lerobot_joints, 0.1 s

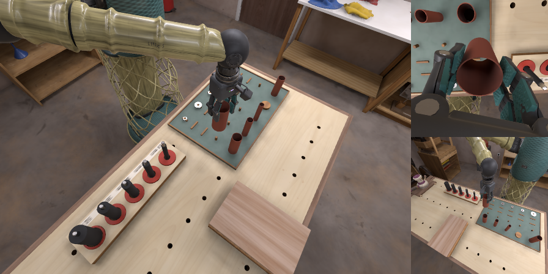R joints 115 28 66 93 -68 -78 -118, 789 -56 1164, 0 1 -100, -8 -100 -1, 52. Torso joints 739. Base. Camera 1072 -382 1697, -37 35 -86, 63 78 4
{"j1.pos": 115.4, "j2.pos": 28.2, "j3.pos": 66.1, "j4.pos": 92.7, "j5.pos": -67.9, "j6.pos": -78.2, "j7.pos": -117.7, "grip.pos": 47, "t1.pos": 739.3, "forward.pos": 0.0, "left.pos": 0.0, "turn_left.pos": 0.0}

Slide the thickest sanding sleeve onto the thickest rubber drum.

{"j1.pos": 116.2, "j2.pos": 32.6, "j3.pos": 64.9, "j4.pos": 93.7, "j5.pos": -68.4, "j6.pos": -79.2, "j7.pos": -118.6, "grip.pos": 45, "t1.pos": 738.2, "forward.pos": 0.0, "left.pos": 0.0, "turn_left.pos": 0.0}
